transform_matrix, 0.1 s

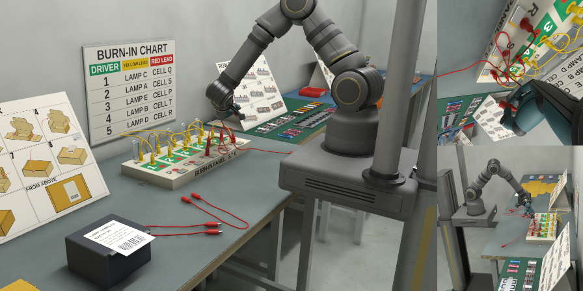R 471 -104 162, -11 -99 -12, 79 -2 -61, 1, tips 15 31 90, 15 51 91, 5 38 53. Base. Camera -213 1069 499, 51 -80 -32, -84 -54 2
matrix: -0.598 0.793 -0.115 0.471 0.163 -0.020 -0.986 -0.104 -0.784 -0.609 -0.117 0.162; gripper: 0.001; thumb: 0.015 0.031 0.090; index: 0.015 0.051 0.091; middle: 0.005 0.038 0.053
base: 0.000 0.000 0.000

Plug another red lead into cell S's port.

matrix: -0.446 0.889 -0.110 0.479 0.252 0.007 -0.968 -0.094 -0.859 -0.459 -0.227 0.165; gripper: 0.000; thumb: 0.016 0.039 0.086; index: 0.016 0.044 0.088; middle: 0.005 0.037 0.053
